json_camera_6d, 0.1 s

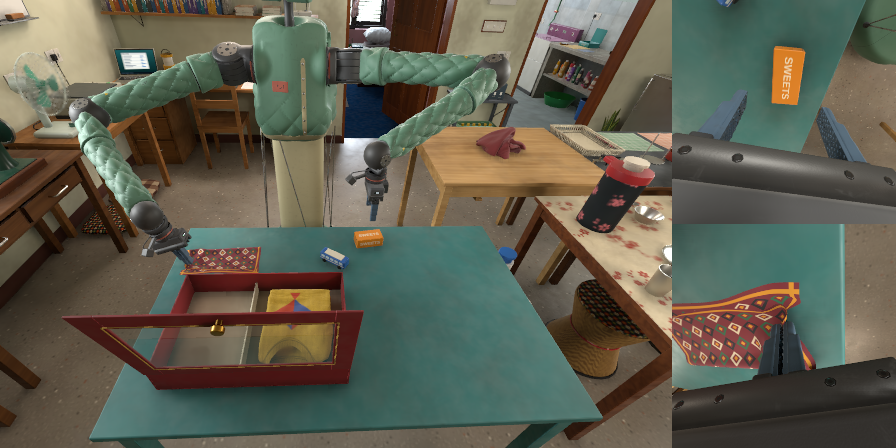R -506 126 1083, 31 73 61, -95 27 16, 2. L 122 -50 1102, -3 78 63, -5 -63 78, 80. Base. Camera 813, 3 -78 -63
{"right": {"position": [-0.506, 0.126, 1.083], "rotation": [0.046, 0.632, -0.774, -0.949, 0.269, 0.163], "gripper": 0.002}, "left": {"position": [0.122, -0.050, 1.102], "rotation": [-0.998, 0.009, -0.059, -0.051, -0.628, 0.776], "gripper": 0.080}, "base": [0.000, 0.000, 0.000]}

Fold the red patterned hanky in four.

{"right": {"position": [-0.526, 0.127, 1.081], "rotation": [0.046, 0.633, -0.773, -0.933, 0.303, 0.193], "gripper": 0.002}, "left": {"position": [0.122, -0.050, 1.102], "rotation": [-0.998, 0.009, -0.059, -0.051, -0.628, 0.776], "gripper": 0.080}, "base": [0.000, 0.000, 0.000]}
